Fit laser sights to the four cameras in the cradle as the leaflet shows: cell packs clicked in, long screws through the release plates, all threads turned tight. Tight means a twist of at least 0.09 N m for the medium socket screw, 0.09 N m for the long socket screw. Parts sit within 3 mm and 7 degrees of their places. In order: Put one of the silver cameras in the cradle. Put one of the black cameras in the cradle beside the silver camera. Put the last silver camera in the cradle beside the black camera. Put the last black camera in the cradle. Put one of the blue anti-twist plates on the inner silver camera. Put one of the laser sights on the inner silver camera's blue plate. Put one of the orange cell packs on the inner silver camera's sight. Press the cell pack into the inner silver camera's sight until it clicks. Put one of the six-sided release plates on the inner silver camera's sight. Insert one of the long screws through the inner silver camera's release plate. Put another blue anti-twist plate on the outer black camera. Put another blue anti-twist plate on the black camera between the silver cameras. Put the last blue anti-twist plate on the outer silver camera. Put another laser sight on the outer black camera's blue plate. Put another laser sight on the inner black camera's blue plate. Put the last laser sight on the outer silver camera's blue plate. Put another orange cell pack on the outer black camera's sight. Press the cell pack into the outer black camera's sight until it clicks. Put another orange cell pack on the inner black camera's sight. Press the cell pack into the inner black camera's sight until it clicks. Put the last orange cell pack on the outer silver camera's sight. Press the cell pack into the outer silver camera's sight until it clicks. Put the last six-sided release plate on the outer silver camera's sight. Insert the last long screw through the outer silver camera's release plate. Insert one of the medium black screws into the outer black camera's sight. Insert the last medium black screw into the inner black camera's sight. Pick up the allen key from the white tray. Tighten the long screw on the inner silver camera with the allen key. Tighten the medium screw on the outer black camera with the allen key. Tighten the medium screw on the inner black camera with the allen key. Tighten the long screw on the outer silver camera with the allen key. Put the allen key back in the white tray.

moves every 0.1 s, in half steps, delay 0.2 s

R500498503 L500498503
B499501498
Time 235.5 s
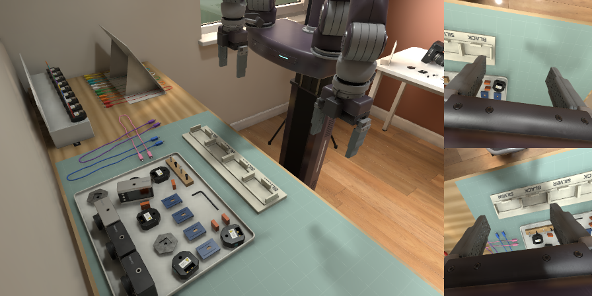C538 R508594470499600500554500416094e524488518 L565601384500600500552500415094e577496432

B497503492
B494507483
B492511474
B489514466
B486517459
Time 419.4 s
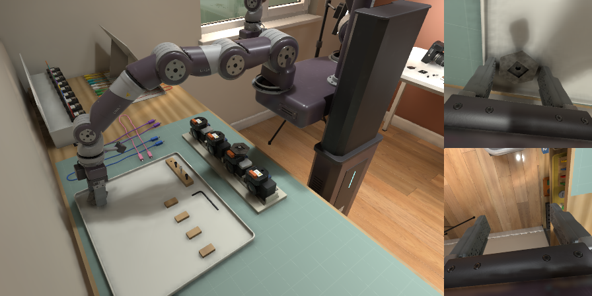C538 R529613539500600501418500443094e579508525 L406662397488599491559500419067e468570426

L502496500500500500460
L502498500500500500490
L504498501500500500490
L504496501500500500490
L504492501
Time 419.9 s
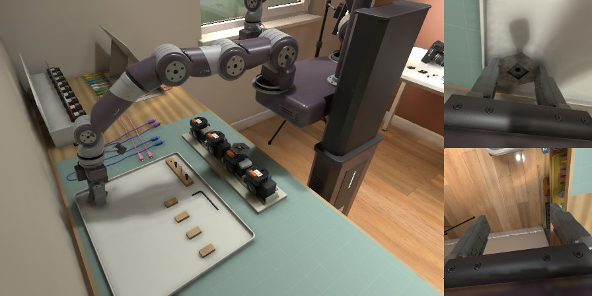C538 R529613539500600501418500443094e579508525 L405662397488599491559500419054e468571426

L504474503
L507454505500504500500
L520446519500518498500
L536448535499534494500
L554458551499550492500
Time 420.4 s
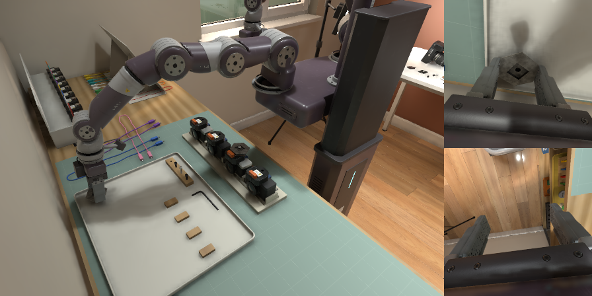C538 R529614539500600501418500443094e579508525 L406657397488599491558500419054e468565426

L566470563499562490500
L577472573499572490500
L582472581502580488500
L586472584504582488500
L586472582503582490500
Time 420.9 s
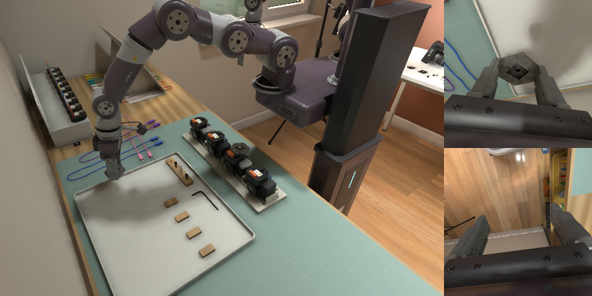C538 R529614539500600501418500443094e579508525 L421647412490599495511496401054e473541432

L586472582505584493500
L586472584505584493500
L586472584507584495500
L586472582507582495500
L586472584508582497500
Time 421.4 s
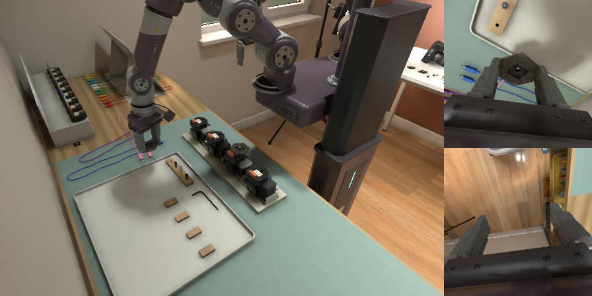C538 R529614539500600501418500443094e579508525 L444640434496600502437499422054e481523442

L586472584510582499500
L584472582510582499500
L581472577510580499500
L572476570510570501500
L559482558510558501500
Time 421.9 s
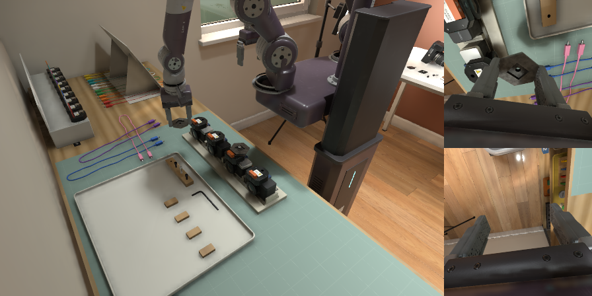C538 R529614539500600501418500443094e578508525 L467633457502600509401503489054e491511453

Re500498500 L548498547508546501500e523498523
L538516535506534501500
L522526519504520501500
L509528507502508500500
L504518501
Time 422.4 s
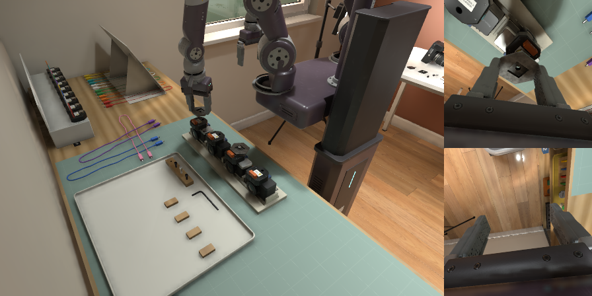C538 R529614539500600501418500443094e578508524 L482631471507599514408501539054e498508461

hold
hold
hold
L504504503502502500500
L503510504
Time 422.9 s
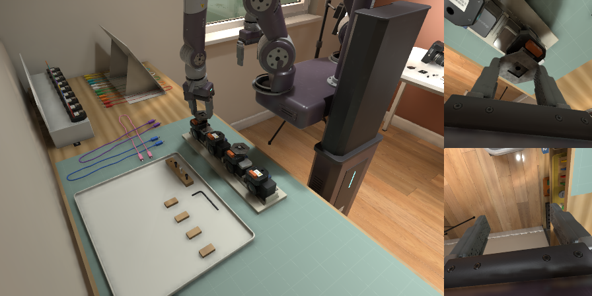C538 R529614539500600501418500443094e578508525 L483636472507599514410501543054e495511462

L502510502502500500500
L502508500
Re500498500 L502506500e504510499
L504504501
hold
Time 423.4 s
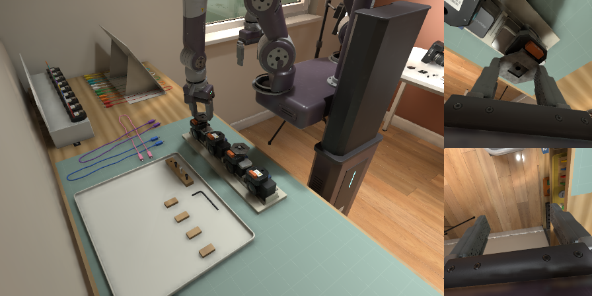C538 R529614539500600501418500443094e578508525 L483638473508598516410500543054e493514462

L502500498
hold
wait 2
L500498498
hold
L500498500500500500511
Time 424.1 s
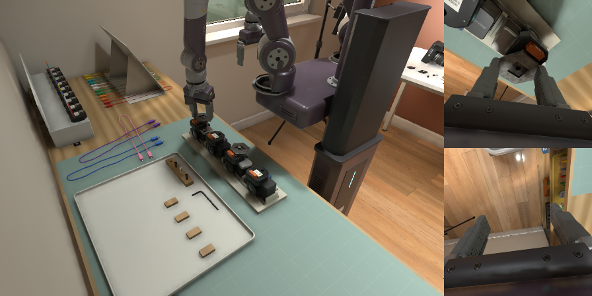C538 R529614539500600501418500443094e578508525 L483639473508598516410500543054e494514462

L502498500
hold
hold
L502494500
L502476500
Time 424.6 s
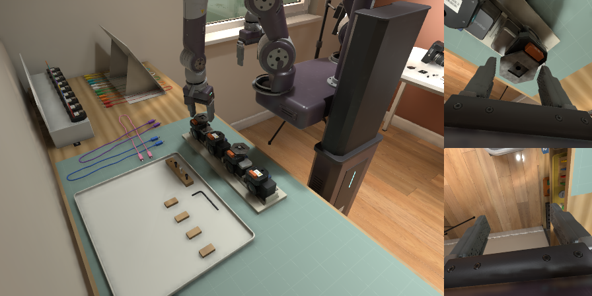C538 R529614539500600501418500443094e578508525 L483639472508598516410500543065e494514462

L502454498
L500446484500500502500
L494452467498500502500
L487478446496500501500
L481506427494498501460
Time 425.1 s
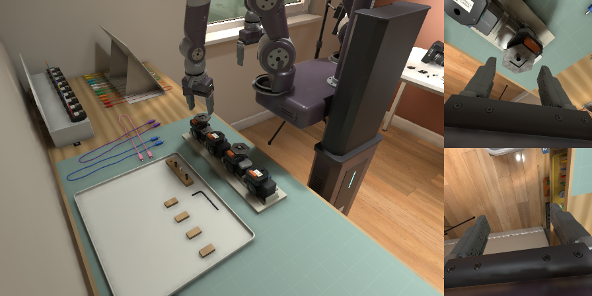C538 R529614539500600500418500443094e578508525 L482629470507599515410499543065e500508460

L474520404490498503460
L468528389487498504477
L469530383489498505500
L471528385489500505500
L473528398487500504500
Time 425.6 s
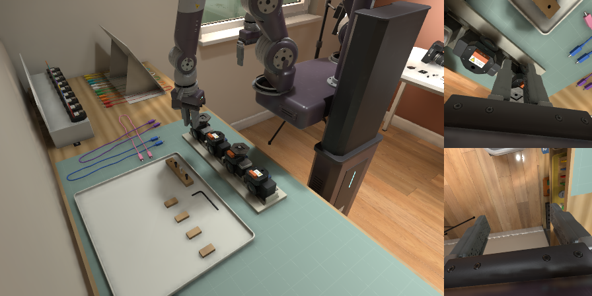C538 R529614539500600500418500443094e578508525 L475633446504600509409500542022e497510449

L479528417489498505500
L486540440492498503500
L491552459
L495550479496500501500
L499538492
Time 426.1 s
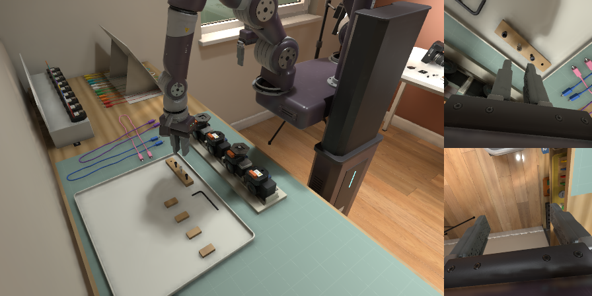C538 R529613539500600501418500443094e578508525 L468642423501600502409500541022e491519434

L502520498
hold
hold
hold
L500510502
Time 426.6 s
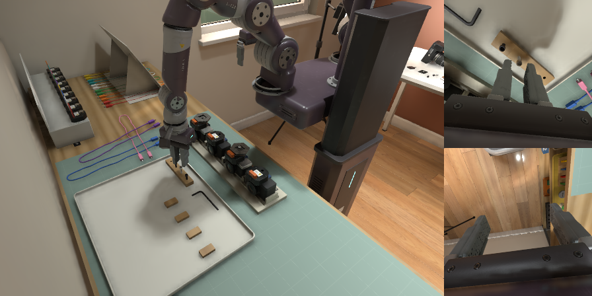C538 R529613539500600501418500443094e578508525 L467649421501600500409500541022e487526430

L498524502
L500526500
L500518500500500502500
L502508500
L502500500500500500478
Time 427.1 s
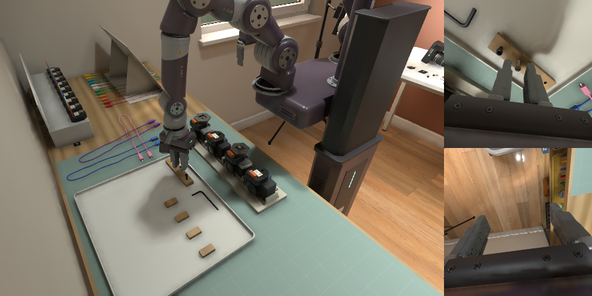C538 R529614539500600501418500443094e578508525 L467654421501600500409500541022e484529429

L502498500
hold
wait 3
L502494500
L502476500
L502454502
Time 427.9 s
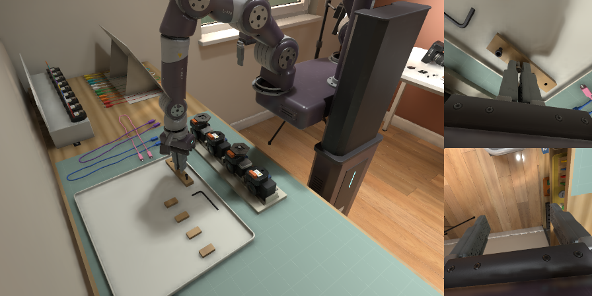C538 R529613539500600501418500443094e578508525 L467655421501600501409500541009e484531429

L505438507
L508430515
L512436534
L517450553
L522456576
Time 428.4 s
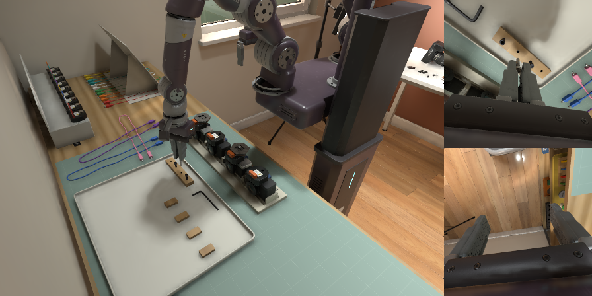C538 R529613539500600501418500443094e578508525 L468642423500600500409500541009e490520434

L528456594
L533454603502502500500
L533454605
L531456601
L530460593
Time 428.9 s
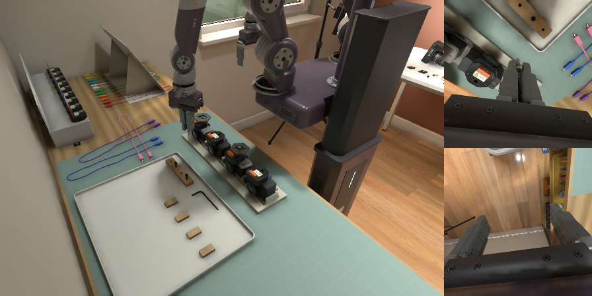C538 R529614539500600501418500443094e578508525 L474629444500600499409500542009e501508450

L528468580
L523480568502502498500
Re500498500 L517506553e505506523
L513530536
L508538519
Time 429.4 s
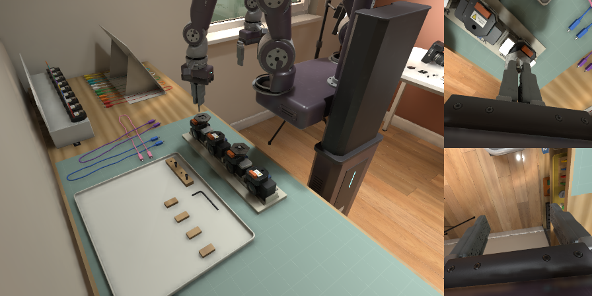C538 R529614539500600501418500443094e578508525 L481620468500600499409500543009e513501463

L503532506
L502518500
hold
hold
hold
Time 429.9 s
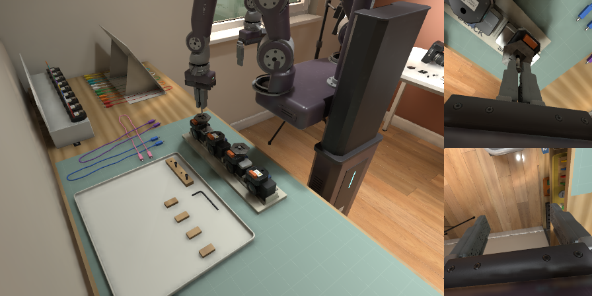C538 R529614539500600501418500443094e578508525 L483628473501600500410500543009e506505467

L504504501
L504508499500500502500
hold
hold
L502498500
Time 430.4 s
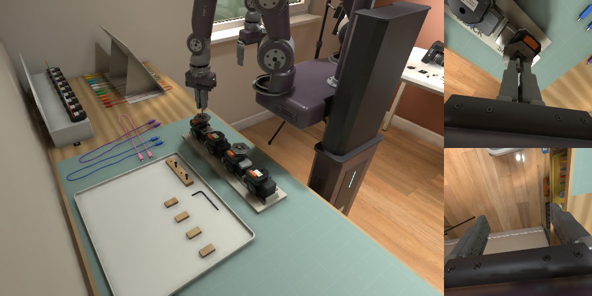C538 R529614539500600501418500443094e578508525 L483629472500600500410500543009e505506467

hold
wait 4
L504500499
hold
L502498500
hold
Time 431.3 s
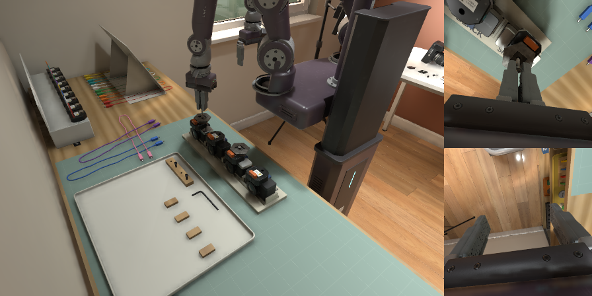C538 R529614539500600501418500443094e578508525 L483630472500600500410500543009e505506467

hold
L502498500502498500500
L502500500
L502504498
L504508501
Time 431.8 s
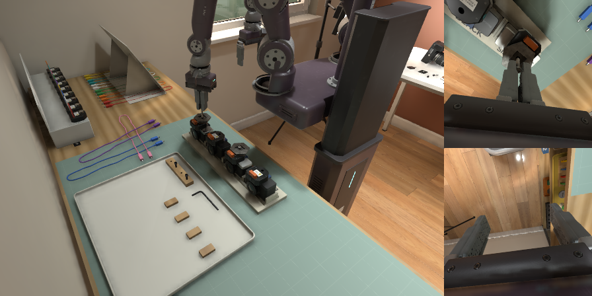C538 R529614539500600501418500443094e578508525 L483630472500600501409499542009e505506467

L504510501
L504510501
L502510500
L502508498
L504508499
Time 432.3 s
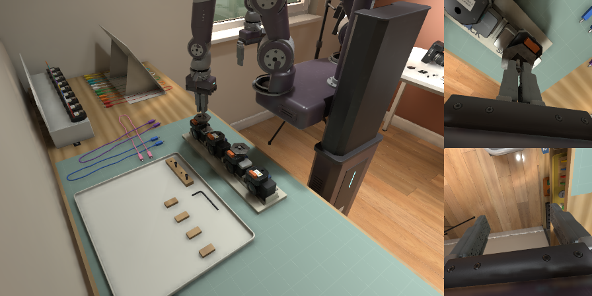C538 R529614539500600501418500443094e578508525 L483633472500600501409499542009e502508467

L504508501
L502508500
L502510500
L502508500
L502504500
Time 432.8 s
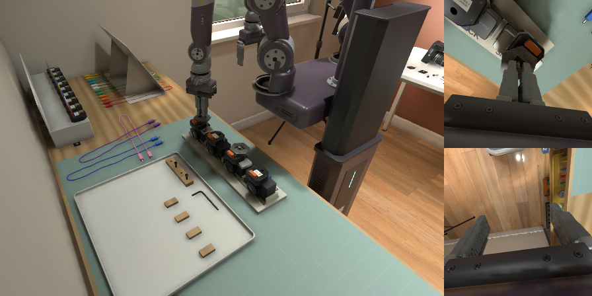C538 R529614539500600501418500443094e578508525 L483636472500600501409499542009e500510468

L504502501
hold
L502498498
hold
hold
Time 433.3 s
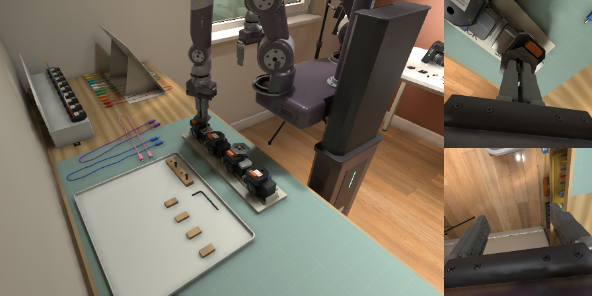C538 R529614539500600501418500443094e578508525 L483637472500600501409499542009e498512468

hold
hold
L502498498
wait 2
L502498500500500500511
hold
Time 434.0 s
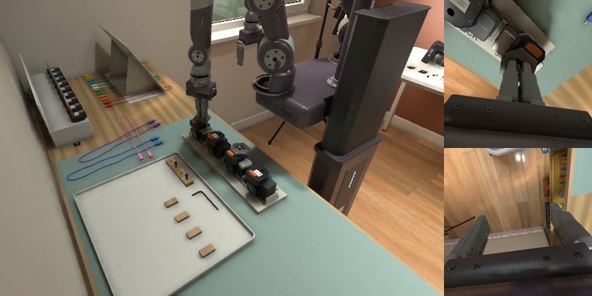C538 R529614539500600501418500443094e578508525 L483637472500600501409499542009e498512468

hold
hold
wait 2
L502488498
L504476499
L504474501
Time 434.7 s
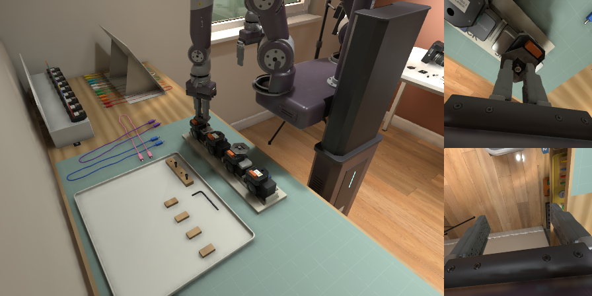C538 R529614539500600501418500443094e578508525 L483637472500600501409500542020e498512468

L502480500
L502488500
hold
L502498500
hold
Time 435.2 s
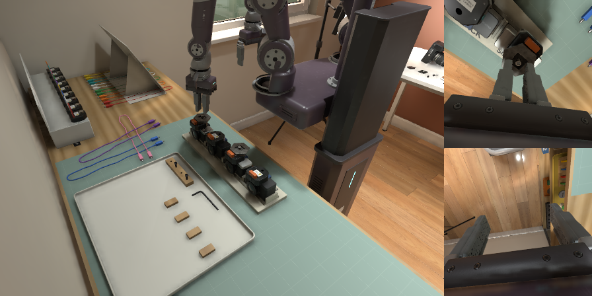C538 R529614539500600501418500443094e578508525 L483632472500600501409499542020e503508467

hold
B494500500
B483500500
B471500499
B460500499
B451500499
